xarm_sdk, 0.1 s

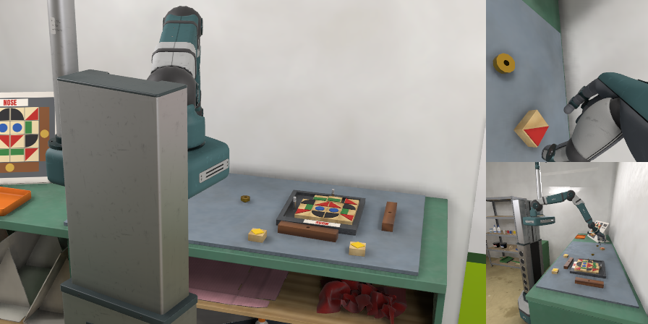R 647 338 83, 33 -21 -92, 53 85 0, 35, tips 16 12 124, 16 81 125, 6 44 74. Base. Camera -1081 -833 821, 82 47 -33, 51 -86 2
arm.set_servo_cartesian([647.5, 338.1, 83.1, 180.0, 22.9, 147.8])
arm.set_gripper_position(313)
arm.move_thumb(15.5, 12.0, 124.5)
arm.move_index(15.5, 80.9, 125.3)
arm.move_middle(6.5, 43.8, 73.8)
base.move(0.0, 0.0, 0.0)

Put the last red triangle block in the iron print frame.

arm.set_servo_cartesian([647.6, 339.3, 46.9, 179.7, 22.9, 147.7])
arm.set_gripper_position(312)
arm.move_thumb(15.4, 12.0, 124.5)
arm.move_index(15.5, 81.1, 125.3)
arm.move_middle(6.5, 43.9, 73.9)
base.move(0.1, 0.0, 0.0)
